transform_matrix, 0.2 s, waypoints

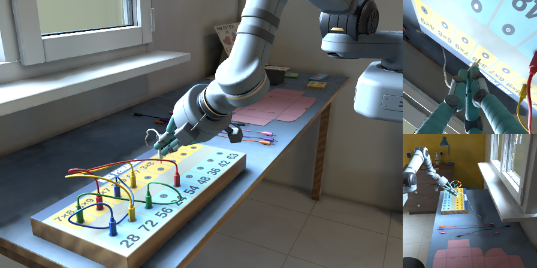R 520 362 99, 73 -24 -64, -60 22 -76, 8. Camera 58 1030 430, 45 -82 -35, -88 -48 0
matrix: -0.329 -0.604 0.726 0.520 -0.944 0.224 -0.241 0.362 -0.018 -0.765 -0.644 0.099; gripper: 0.008

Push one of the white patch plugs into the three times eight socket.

matrix: -0.329 -0.603 0.727 0.515 -0.944 0.224 -0.241 0.366 -0.017 -0.765 -0.643 0.092; gripper: 0.000
